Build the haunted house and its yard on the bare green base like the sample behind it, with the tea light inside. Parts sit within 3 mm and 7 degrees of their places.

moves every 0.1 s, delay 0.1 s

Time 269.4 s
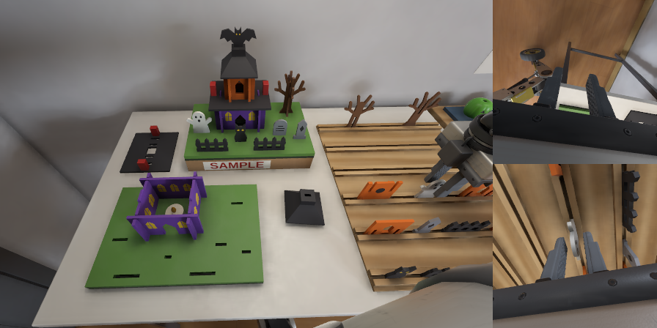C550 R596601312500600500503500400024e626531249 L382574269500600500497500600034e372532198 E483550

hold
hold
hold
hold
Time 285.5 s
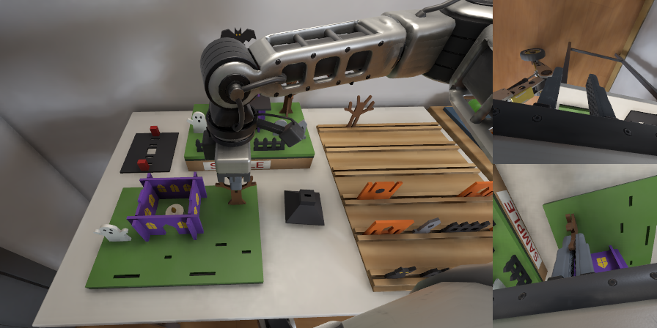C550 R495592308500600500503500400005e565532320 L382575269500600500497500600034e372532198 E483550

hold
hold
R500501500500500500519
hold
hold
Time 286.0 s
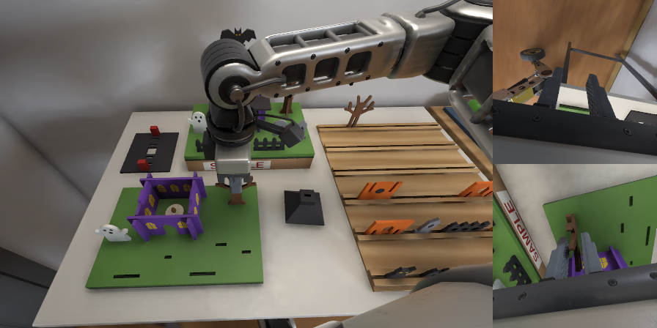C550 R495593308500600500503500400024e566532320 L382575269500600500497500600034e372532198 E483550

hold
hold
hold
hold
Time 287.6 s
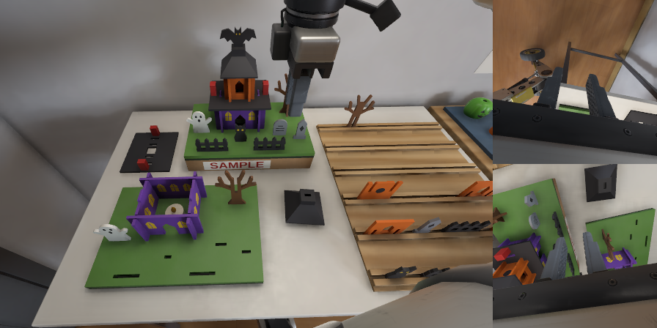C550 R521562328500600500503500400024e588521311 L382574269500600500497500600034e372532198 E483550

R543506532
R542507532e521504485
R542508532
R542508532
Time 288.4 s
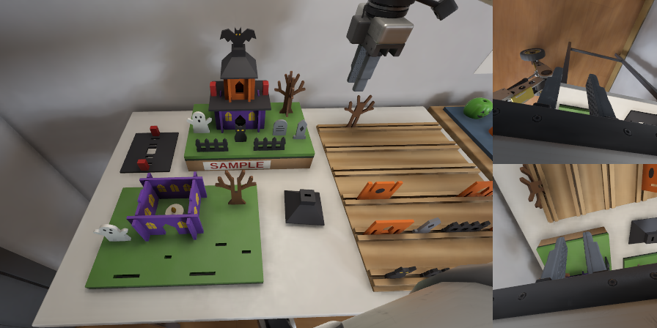C550 R558569356500600499503499400024e602527301 L382575269500600500497500600034e372532198 E483550

R541514530
R538518529
R527521522
R516522513
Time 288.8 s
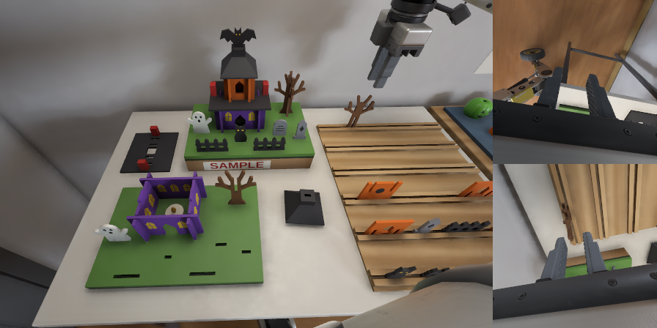C550 R575575368500600499502499400024e602529302 L382575269500600500497500600034e372532198 E483550

R507514506
hold
hold
hold
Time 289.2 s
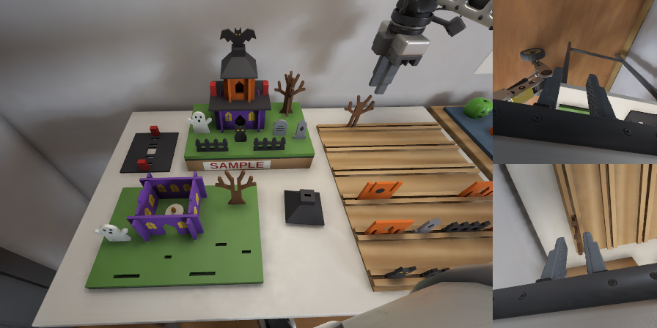C550 R578580371500600500503500400024e601531303 L382575269500600500497500600034e372532198 E483550

R499508500
R499516500
R500520500
R500520500
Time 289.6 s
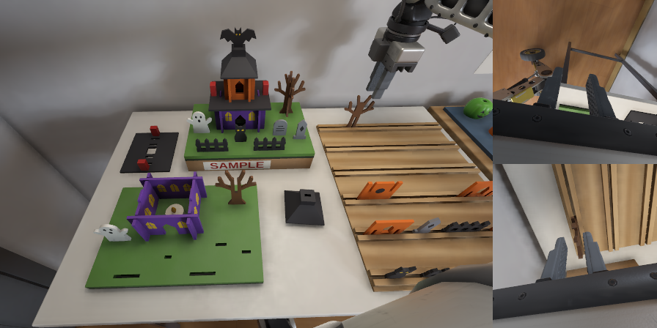C550 R578586371500600500503500400024e601533302 L382575269500600500497500600034e372532198 E483550

R500520500
R500517500
R500510500
hold
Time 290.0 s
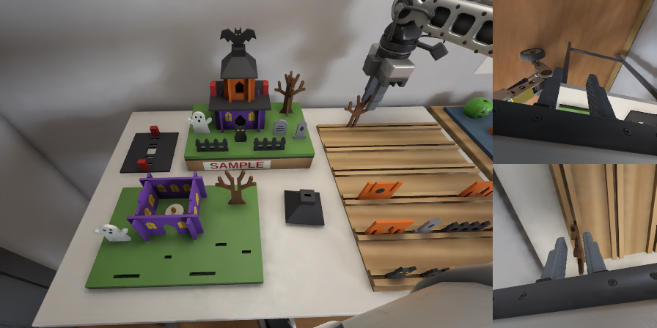C550 R578593371500600500503500400024e601535302 L382575269500600500497500600034e372532198 E483550

hold
R500500500500500500476
hold
hold
hold
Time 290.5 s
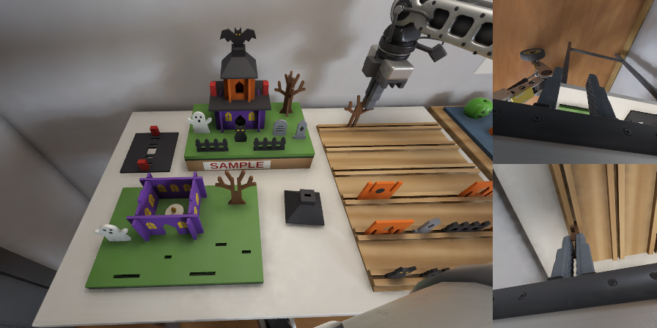C550 R578593371500600500503500400004e601535302 L382575269500600500497500600034e372532198 E483550

hold
hold
R500490500e502492500
R499479499
R494467496501499500500
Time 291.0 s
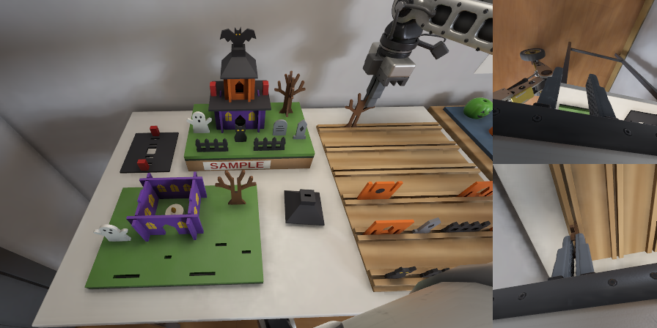C550 R578588370500600500503500400005e601532302 L382575269500600500497500600034e372532198 E483550

R488461492500496500500
R482462487500490500500
R476469484500485500500
R473476481500482500500
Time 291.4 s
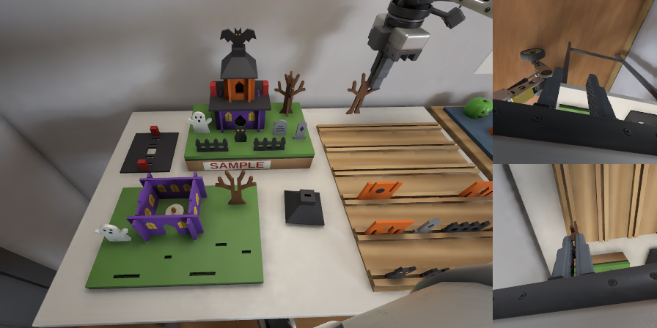C550 R571573365500600501516501401005e602528301 L382575269500600500497500600034e372532198 E483550

R471480480499481500500
R470484479499481500500
R468487478500482500500
R468490477500482500500
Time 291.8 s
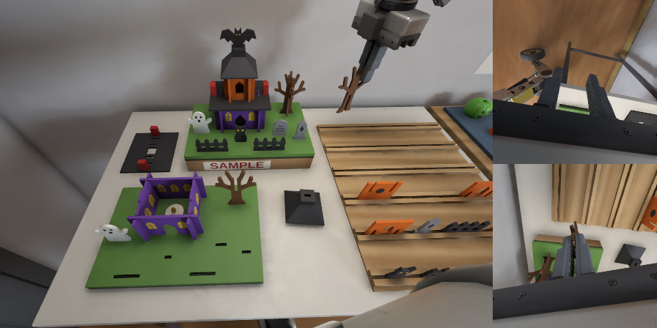C550 R558566356500600501543501410005e602526301 L382575269500600500497500600034e372532198 E483550

R467491477499481500500
R467493478499481500500
R467494478500481501500
R467495477500482501500e490493507
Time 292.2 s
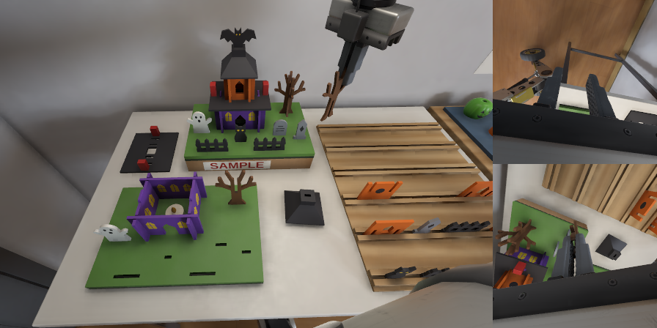C550 R545563348501600500564500423005e600525303 L382575269500600500497500600034e373532198 E483550

R467496477499482500500
R466497477499481500500
R466497477500481500500
R467497477500482500500
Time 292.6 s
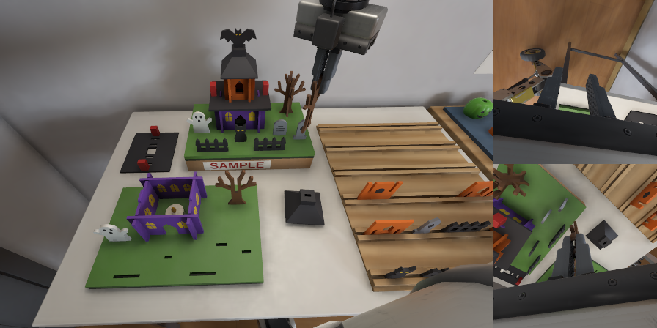C550 R529561336500600500585500447005e593523308 L382575269500600500497500600034e372532198 E483550

R467497477500482500500
R467498477500481500500
R467498477500481501500
R467498477499482501500
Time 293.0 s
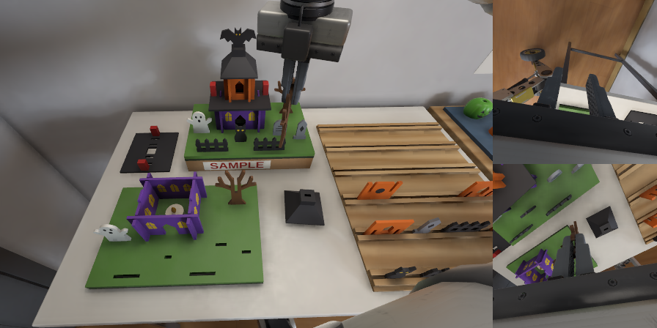C550 R514560327500600501596500473005e583521313 L382575269500600500497500600034e372532198 E483550

R466499477499482500500e473492510
R465502476500482500500e469494510
R465505476500483500500e469497509
R473513481500489500500e474502507
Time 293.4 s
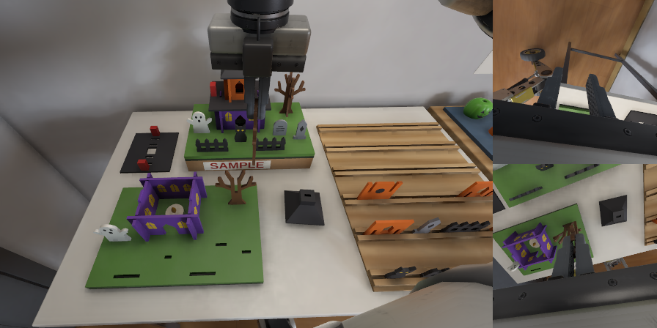C550 R499560316500600500600500499005e570519318 L382575269500600500497500600034e372532198 E483550

R481517487e483505505
R491512494e492506503
R497505498
hold
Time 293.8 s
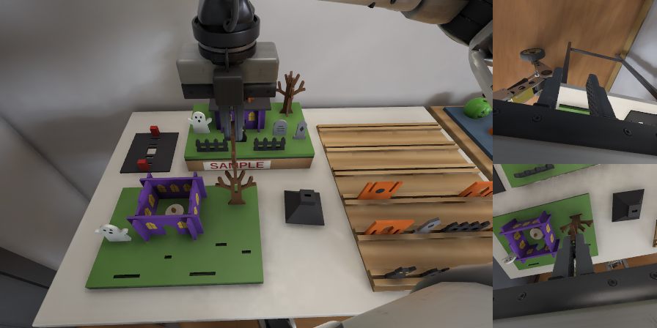C550 R494565313500600500600500502005e565521319 L382575269500600500497500600034e372532198 E483550

hold
hold
R501502501
R501504501
R500506501
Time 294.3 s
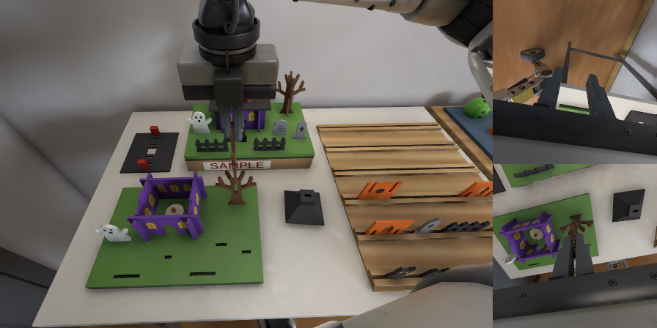C550 R494566313500600500600500502005e565521319 L382575269500600500497500600034e372532198 E483550

R500506500
R500506500
R500505500
R500505500
